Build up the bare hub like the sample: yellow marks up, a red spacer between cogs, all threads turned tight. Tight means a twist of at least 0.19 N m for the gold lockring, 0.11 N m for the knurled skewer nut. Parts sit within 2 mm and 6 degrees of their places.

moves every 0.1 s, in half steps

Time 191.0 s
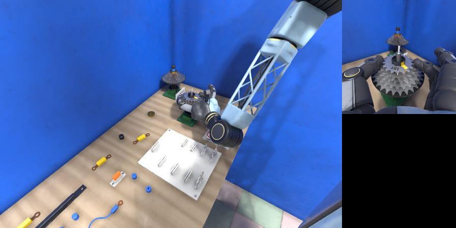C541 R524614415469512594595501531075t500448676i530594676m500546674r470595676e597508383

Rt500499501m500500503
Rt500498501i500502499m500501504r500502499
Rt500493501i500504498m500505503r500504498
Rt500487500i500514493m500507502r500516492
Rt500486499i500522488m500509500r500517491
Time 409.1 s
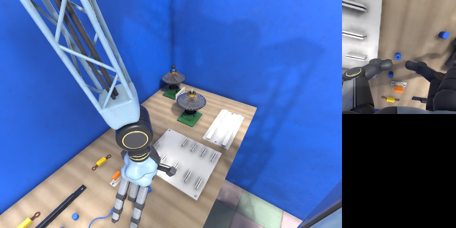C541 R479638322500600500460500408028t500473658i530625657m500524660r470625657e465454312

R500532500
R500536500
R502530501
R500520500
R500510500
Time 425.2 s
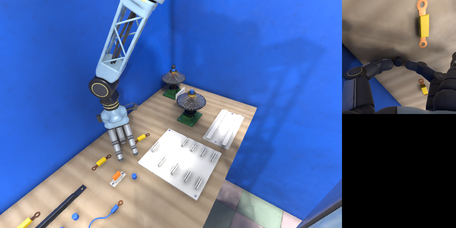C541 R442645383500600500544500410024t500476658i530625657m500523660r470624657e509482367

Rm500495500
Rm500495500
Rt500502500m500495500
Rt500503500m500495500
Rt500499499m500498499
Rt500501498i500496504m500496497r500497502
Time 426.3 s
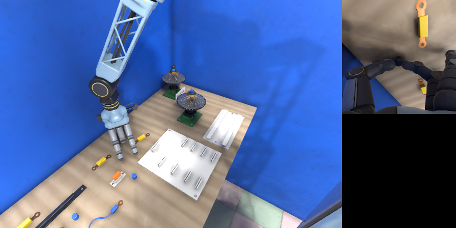C541 R442644383500600500544500410014t500479658i530614666m500517660r470613666e509482367

Ri500492505r500492505
Ri500492505r500492505
Ri500492505r500492505
Ri500492505r500492504
hold
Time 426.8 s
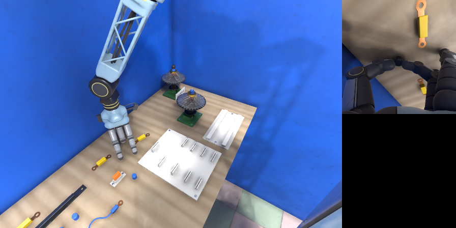C541 R442644383500600500544500410014t500479658i530603673m500517660r470603673e509482368

hold
Ri500497501r500493503
hold
hold
R501482502i500495502m500494498r500495503
R507458504e514458508
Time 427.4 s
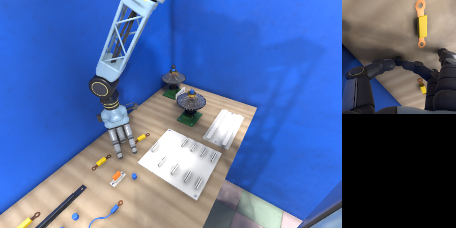C541 R443643382501600499544499410014t500479658i530600674m500517660r470598675e509481368

R529436515i500494503
R558426523500498500500
R584428535500496500500
R598434541500494500500
R606440544500492500500
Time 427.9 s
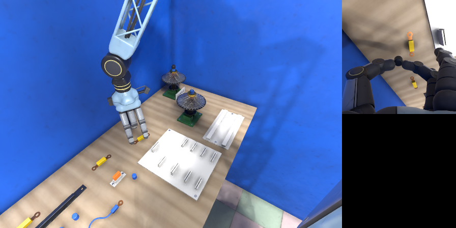C541 R458626389500600501546501411014t500479658i530594677m500517660r470595677e522462374

R608442544498492499500
R610444545498492499500
R609444547498492499500
R607442546498492499500
R606442544499492498500
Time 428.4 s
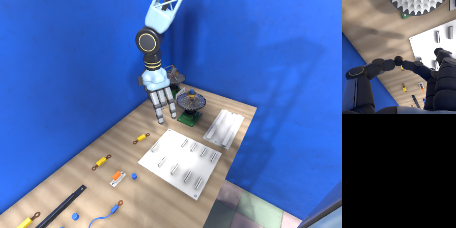C541 R486611401499600500553500415014t500479658i530594677m500517660r470595677e546446379

R606444544501492498500
R606444544500492500500e608458503
R604446543500492500500
R599452540498494499500
R582468534
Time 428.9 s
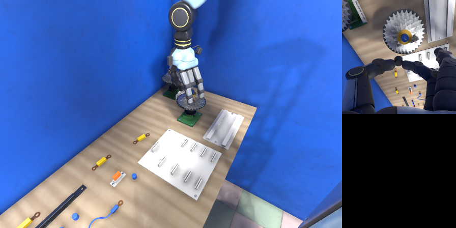C541 R513597412500600500559501419014t500479658i530594677m500517660r470595677e572434379

R565486527
R541506518500500500500
R521520508
R506518502
hold
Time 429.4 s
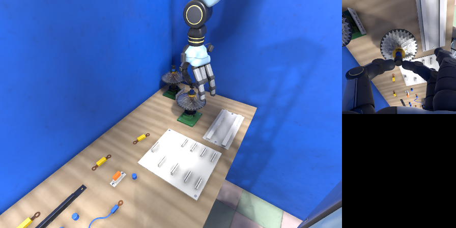C541 R523598416500600500559500419014t500479658i530594677m500517660r470595677e580435380

hold
hold
hold
R500502500498500501500
R501502498495500503500
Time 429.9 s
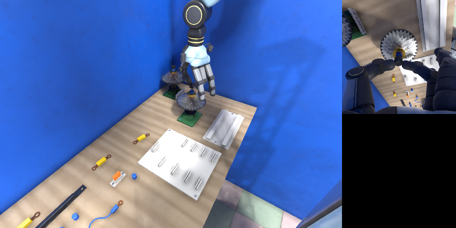C541 R523598416499600499559500419014t500479658i530594677m500517660r470595677e581436380

R502506499495500503500
R500510500
R500512500
R500510500
R501508498
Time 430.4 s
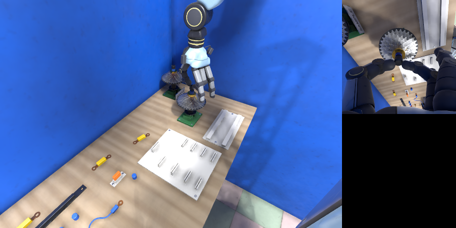C541 R523601416498600497559499419014t500479658i530594677m500517660r470595677e583439381

R501506498
R500504500
R500504500
R500504500
R500506500
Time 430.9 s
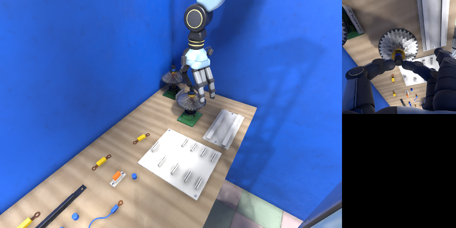C541 R523602416498600497559499419014t500479658i530594677m500517660r470595677e582439381

hold
R500500500
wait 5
R500500500500526500500t500505498i500502499m500492496r500502499
R502500499501556498500t500508497i500505498m500487493r500504498
R502502499501580498500t500511495i500503498m500483490r500503498
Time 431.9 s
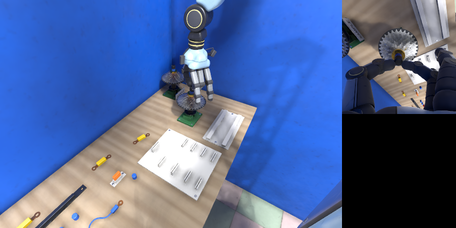C541 R523601416498600498537499407014t500479658i530597676m500516660r470597676e579438381

R502502499501592496500i500500499r500500499
R502502499501600496500i500498501m500482490r500498501
R502502499501604496500
R503502497499608498500t500512494i500499501
R503502497499612498500r500498501
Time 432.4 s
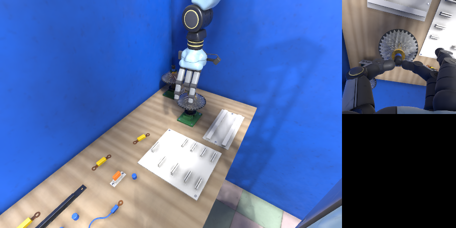C541 R522601416499600500449500414014t500479658i530596676m500516660r470596676e564431377

R505502497499614498500
R503502497499614498500
R503502497498612499500
R503502497500612500500
R503502497500614500500
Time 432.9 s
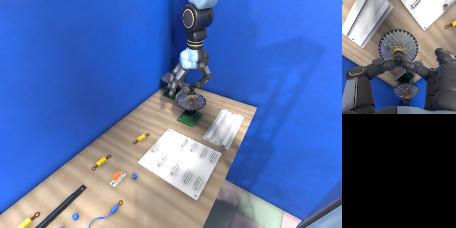C541 R523601417500600500400500497014t500479658i530595676m500516660r470595676e550429374

R503502497501614498500
R503502497500614500500
R503502497500612500500
R503502497498612499500
R503502497498614499500
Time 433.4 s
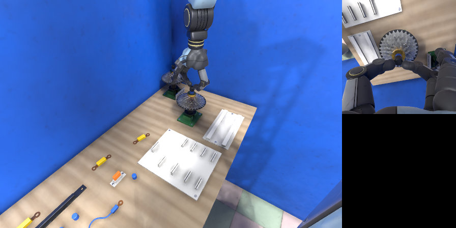C541 R523601417500600499444500583014t500479658i530595676m500516660r470595676e538428370

R501502498501614498500
R502502499501614498500
R502502499501612498500
R502504499500612500500
R502504499500612500500
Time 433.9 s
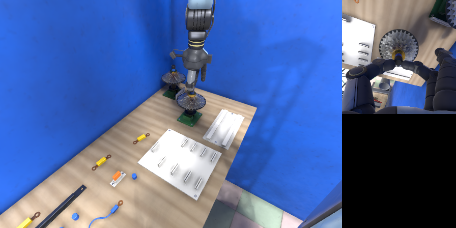C541 R523602417499600499541501591014t500479659i530595676m500516660r470595676e526429365

R502502501501612498500
R502502501501612498500
R502504501501612498500
R504504501501610498500e440524472
R504502501501606498500
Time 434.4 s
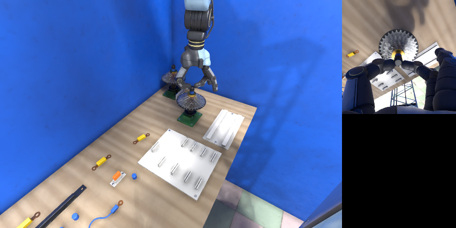C541 R523602416499600499599501515013t500479659i530595676m500516660r470595676e512433359

R504502501501602498500
R504502501501600498500
R506502502501598498500
R506504502501596498500
R506504502501594498500
